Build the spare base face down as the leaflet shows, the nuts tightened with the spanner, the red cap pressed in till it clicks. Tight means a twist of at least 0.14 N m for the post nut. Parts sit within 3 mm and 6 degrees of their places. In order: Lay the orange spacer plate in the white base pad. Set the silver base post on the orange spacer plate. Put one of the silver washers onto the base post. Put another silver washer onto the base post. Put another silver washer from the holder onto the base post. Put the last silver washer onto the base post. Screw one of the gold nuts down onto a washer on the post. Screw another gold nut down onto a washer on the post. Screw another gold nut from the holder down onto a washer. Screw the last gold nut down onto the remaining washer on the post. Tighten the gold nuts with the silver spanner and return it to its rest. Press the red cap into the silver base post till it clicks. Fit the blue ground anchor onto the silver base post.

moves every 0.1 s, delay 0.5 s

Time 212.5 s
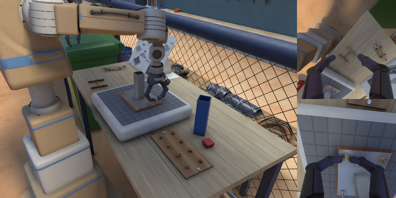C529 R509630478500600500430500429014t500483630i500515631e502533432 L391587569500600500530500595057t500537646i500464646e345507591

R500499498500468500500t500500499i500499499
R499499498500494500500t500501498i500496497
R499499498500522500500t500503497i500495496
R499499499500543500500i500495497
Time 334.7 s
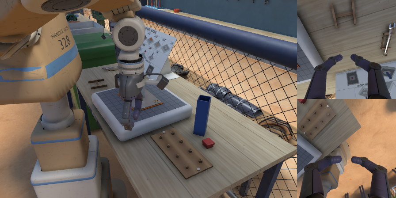C529 R491585372500600500477500403021t500481630i500519631e476497324 L453608569498600499474500596021t500519646i500482646e405525579

L514473447e542467475
L512477453499500500500e534468474
L509482463e524474477
L504489477e514486485
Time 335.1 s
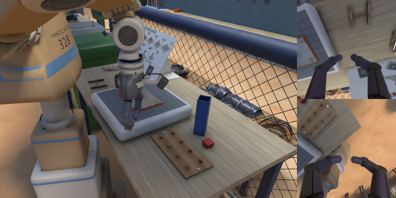C529 R491585372499600500477500403021t500481630i500519631e476497324 L460597547499600500473500596021t500519646i500482646e422511575

L501494490
hold
hold
hold
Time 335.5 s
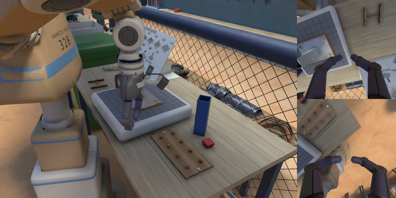C529 R491585371500600500477500403021t500481630i500519631e475497324 L467586527500600501473499596021t500519646i500482646e437497565

hold
L499499499
L499500498
hold
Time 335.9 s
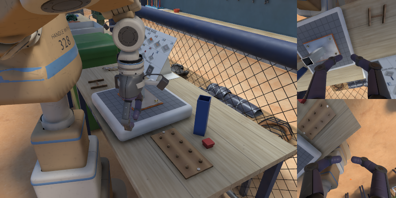C529 R491585371500600500477500403021t500481630i500519631e475497324 L468584523500600500473500596021t500519646i500482646e438496563

hold
hold
B499503504
B495512517
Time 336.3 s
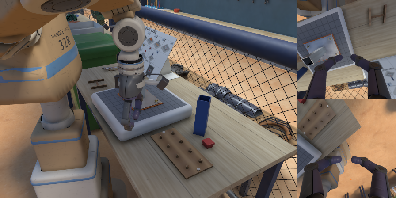C529 R491585371500600500477500403021t500481630i500519631e475497324 L468585523500600500473500596021t500519646i500482646e438496563

B490523533
B485533548
B481540559
B479544564
B480543563
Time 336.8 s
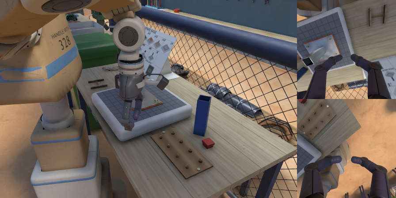C529 R491586372499600500478500403021t500481630i500519631e476497325 L467585523500600500473500596021t500519646i500482646e437496564

B482539558
B485533549
B490522532
B495510515
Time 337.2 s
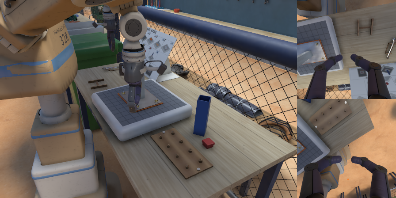C529 R491585396500600500491500400021t500481630i500519631e482497348 L446585543500600500460500592021t500519646i500482646e410496579

L502498496501500500500
L502498496
hold
L496499502
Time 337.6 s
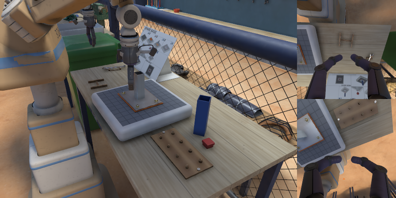C529 R485585427500600499508499400021t500481630i500519631e485497376 L416585563500600499445501583021t500519646i500482646e376496592

hold
hold
hold
hold
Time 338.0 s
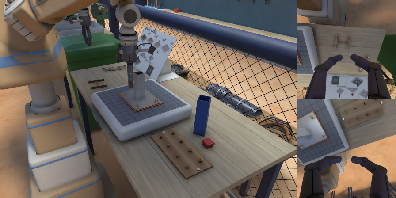C529 R485586430499600500511500401021t500481630i500519631e485497381 L412585564500600500443500582021t500519646i500482646e370496593

hold
hold
hold
hold
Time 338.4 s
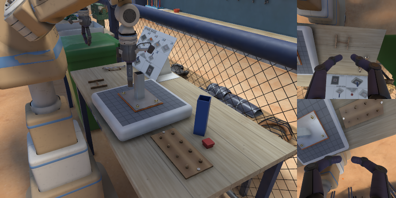C529 R484585431500600500511500401021t500481630i500519631e485497381 L411585565500600500442500582021t500519646i500482646e370496593

hold
Rt500496504i500504504
Rt500481513i500519513
Rt500462517i500539517
Rt500456512i500544512
Rt500468503i500537503
Rt500480498i500521498
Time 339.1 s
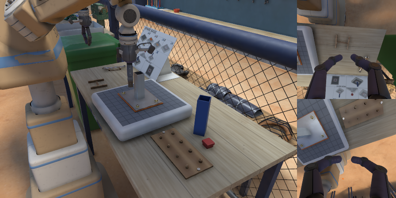C529 R484585430500600500511500401021t500480631i500519631e485497380 L412585565500600500443500582021t500519646i500482646e370496593

hold
hold
R510506498500498497500t500502500i500498500
R522515496501497495500t500513500i500489500
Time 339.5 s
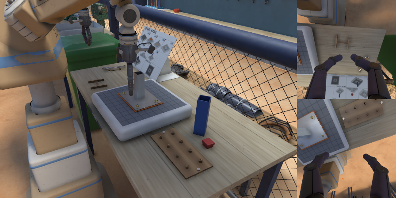C529 R484585430500600500511500401104t500439649i500559649e485497380 L412585565500600500443500582021t500519646i500482646e370496593

R532523493501496493500i500489500
R540527492502494491500t500510499i500490499
R543529491502493490500t500507499i500490499
R544529491502494489500t500505500i500489500
